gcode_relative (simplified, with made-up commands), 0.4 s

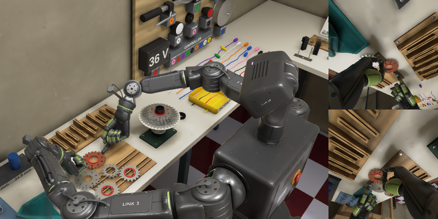R 570 94 75, -3 98 -20, -14 -21 -97, 0, tips 33 78 95, 28 107 122, 5 41 64, -10 37 59, -22 37 54. L 567 172 76, -2 -98 -21, 11 -21 97, 0, tips 33 -78 94, 29 -106 122, 5 -40 64, -10 -38 59, -22 -38 55. Base. Camera -211 768 1067, 47 -62 -63, -77 -64 5

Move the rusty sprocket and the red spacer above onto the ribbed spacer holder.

T1 G91 G1 X0.3 Y-1.3 Z7.1
T1 M100 (index) -0.3 1.2 -0.2
T2 G91 G1 X0.5 Y1.8 Z7.7
